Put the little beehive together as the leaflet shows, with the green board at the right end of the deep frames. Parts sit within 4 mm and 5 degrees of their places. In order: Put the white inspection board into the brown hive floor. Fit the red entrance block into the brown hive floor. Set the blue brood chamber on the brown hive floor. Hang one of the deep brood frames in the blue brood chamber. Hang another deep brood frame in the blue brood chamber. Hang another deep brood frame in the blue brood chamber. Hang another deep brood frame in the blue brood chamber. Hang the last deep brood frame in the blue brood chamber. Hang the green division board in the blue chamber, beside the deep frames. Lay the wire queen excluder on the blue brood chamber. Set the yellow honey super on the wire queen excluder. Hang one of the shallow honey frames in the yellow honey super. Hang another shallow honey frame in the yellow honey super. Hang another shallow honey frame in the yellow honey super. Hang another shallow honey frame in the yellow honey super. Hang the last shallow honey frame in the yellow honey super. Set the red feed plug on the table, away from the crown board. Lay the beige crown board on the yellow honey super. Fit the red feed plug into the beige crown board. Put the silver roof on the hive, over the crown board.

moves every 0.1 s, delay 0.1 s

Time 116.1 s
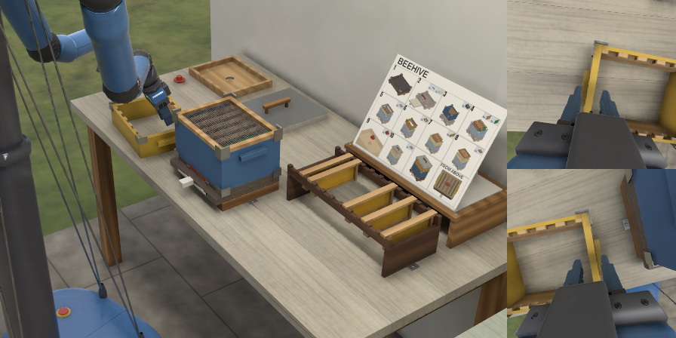C533 R436817814531594516547500412035e417739728 L406815869530594516547500412034e352740791

R501526501 L501521500501499500500
R500516500 L500520500
L499518499500500500500
L500509499
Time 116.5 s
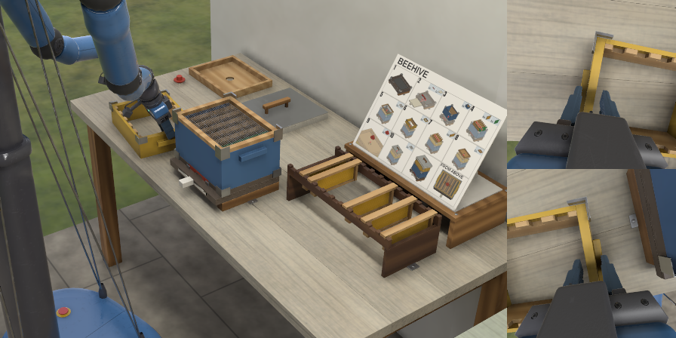C533 R436828814531594516548499412035e417736733 L407825869530594517548501412034e354739794

L500502500
hold
R500500500500500500466 L500499500500500500466
R500500500
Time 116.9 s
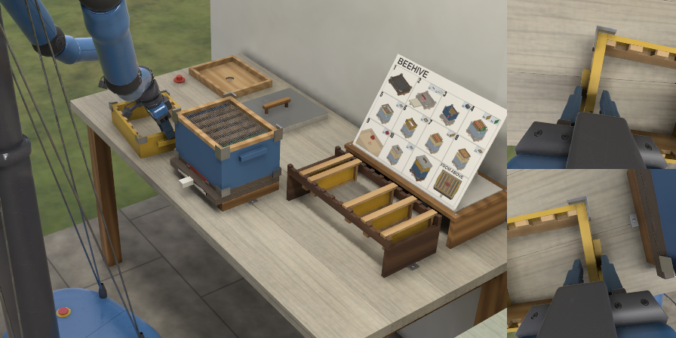C533 R436827814530594516548500412035e417736733 L407828869530594517548500412034e354738795

hold
hold
hold
hold
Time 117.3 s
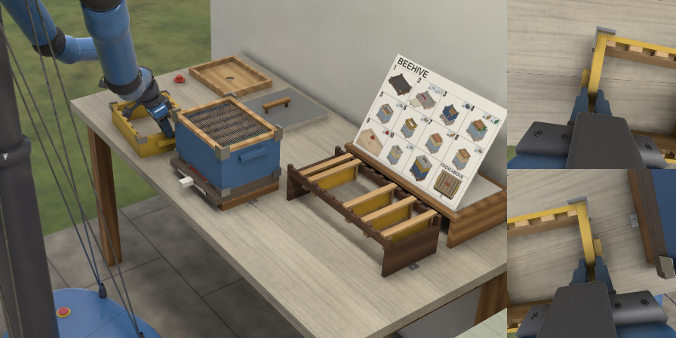C533 R436828814530594516548500412016e417736733 L407827869530594517548500412016e354738795

R500498499 L500498500
R500489499 L500489500
R501477499 L500477499
R504464495 L504464495
